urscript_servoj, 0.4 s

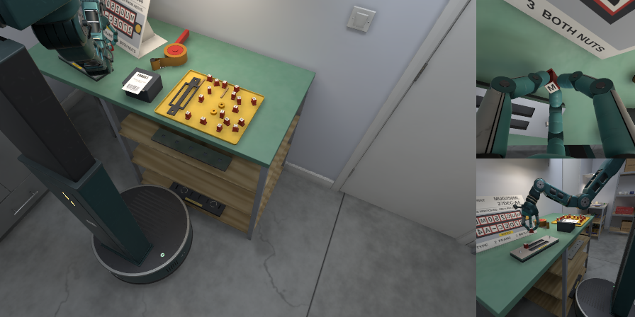R joints -41 32 85 11 -81 143, 489 339 976, 18 -13 -98, -26 -96 8, 14, tips 0 -18 152, 10 6 150, -15 9 152. Torso joints 756. Base. Camera -354 -683 1836, 52 21 -82, 44 -90 5
servoj([-0.7104, 0.5600, 1.4793, 0.2004, -1.4201, 2.4917])
rq_move(230)
set_thumb([0.000, -0.018, 0.152])
set_index([0.010, 0.006, 0.150])
set_middle([-0.015, 0.009, 0.152])
set_torso([0.756])
set_base([0.000, 0.000, 0.0000])

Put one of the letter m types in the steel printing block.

servoj([-0.8070, 0.5261, 1.5263, 0.1856, -1.5963, 1.8054])
rq_move(255)
set_thumb([0.000, -0.014, 0.150])
set_index([0.010, 0.005, 0.150])
set_middle([-0.009, 0.006, 0.149])
set_base([0.000, 0.000, -0.0004])
